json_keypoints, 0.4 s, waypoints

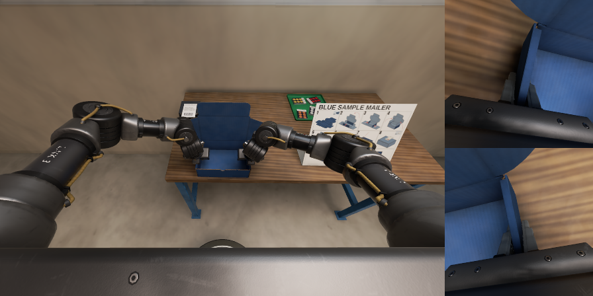R 557 -124 29, 42 -1 -91, -2 -100 0, 14. L 561 111 21, 36 -1 -93, -2 -100 0, 14. Base. Head 0 54. Camera 118 -1 712, 59 0 -81, 0 -100 0
{"right": {"points": [506.1, -123.1, 137.9, 556.9, -107.0, 29.0, 556.3, -140.7, 29.0]}, "left": {"points": [517.2, 112.6, 133.3, 560.2, 94.2, 21.6, 561.0, 128.0, 21.4]}, "base": [0.0, 0.0, 0.000], "head": [-0.001, 0.944]}

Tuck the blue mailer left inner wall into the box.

{"right": {"points": [509.7, -121.5, 145.8, 560.2, -105.4, 36.8, 559.6, -139.2, 36.8]}, "left": {"points": [513.3, 114.2, 143.8, 563.3, 96.2, 34.9, 564.0, 129.9, 34.9]}, "base": [0.1, 0.0, 0.000], "head": [-0.004, 0.944]}
